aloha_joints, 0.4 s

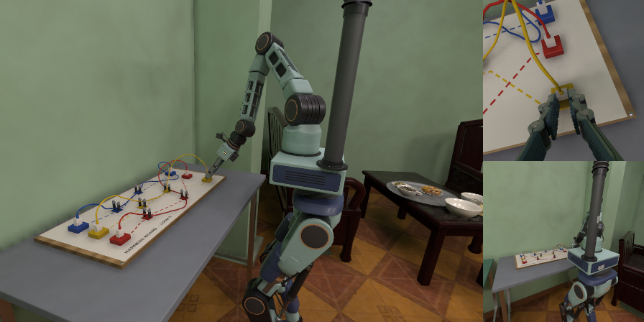R joints 50 45 26 143 -3 -35 -33, 441 -106 58, 58 1 -81, 1 -100 0, 17. Torso joints 392. Base. Camera -54 883 456, 31 -90 -29, -94 -34 4
[0.868, 0.788, 0.458, 2.500, -0.057, -0.614, -0.577, 0.12, 0.392, 0.000, 0.000, 0.000]

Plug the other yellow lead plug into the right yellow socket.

[0.870, 0.789, 0.458, 2.499, -0.060, -0.614, -0.577, 0.20, 0.393, 0.000, 0.000, 0.000]
